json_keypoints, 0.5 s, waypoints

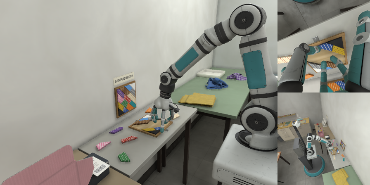R 513 -33 60, 18 1 -98, 95 26 18, 40, tips 0 -27 146, 113 -36 129, 16 23 147, -16 23 147, -113 -37 129. Base. Camera 48 778 542, 57 -76 -32, -81 -59 -4
{"arm": {"points": [490.7, -34.5, 177.6, 484.2, -40.8, 54.2, 540.9, -25.2, 65.0], "thumb": [0.0, -27.4, 146.3], "index": [112.7, -36.5, 129.2], "middle": [16.2, 23.0, 147.0], "ring": [-16.4, 22.9, 146.8], "little": [-112.6, -36.7, 129.4]}, "base": [0.0, 0.0, 0.000]}

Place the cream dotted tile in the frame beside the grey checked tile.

{"arm": {"points": [457.6, -117.7, 175.8, 484.9, -133.4, 56.3, 537.8, -132.6, 82.9], "thumb": [0.0, -26.8, 145.7], "index": [113.0, -36.5, 128.8], "middle": [16.1, 22.9, 147.0], "ring": [-15.3, 21.9, 146.5], "little": [-113.2, -36.7, 128.7]}, "base": [-0.2, 0.2, 0.000]}
